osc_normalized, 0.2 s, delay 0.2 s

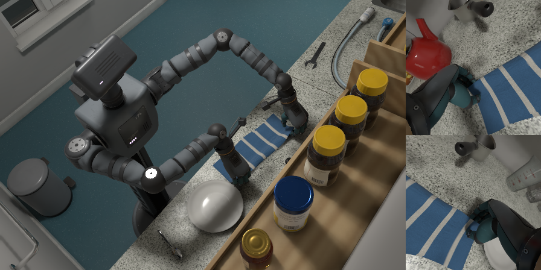R 435 146 960, -19 3 -98, 97 -14 -19, 27, tips 15 26 124, 21 68 125, 4 68 125, -13 66 122, -28 69 109. L 476 414 959, -24 4 -97, -96 14 24, 27, tips 15 -26 124, 21 -68 126, 4 -68 125, -13 -67 122, -28 -68 109. Camera 866 -317 2136, -45 36 -82, 76 64 -14

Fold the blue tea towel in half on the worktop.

[0.003, 0.000, 0.013, 0.000, 0.000, 0.000, 0.43, -0.002, -0.014, 0.002, 0.000, 0.016, 0.000, 0.000, 0.011, 0.002, 0.000, 0.015, 0.000, 0.004, 0.019, -0.001, -0.002, 0.000, 0.015, -0.001, -0.006, -0.001, 0.43, 0.000, 0.010, 0.000, -0.003, -0.010, -0.002, 0.000, -0.013, 0.000, 0.003, -0.012, 0.000, 0.000, -0.012, 0.000]
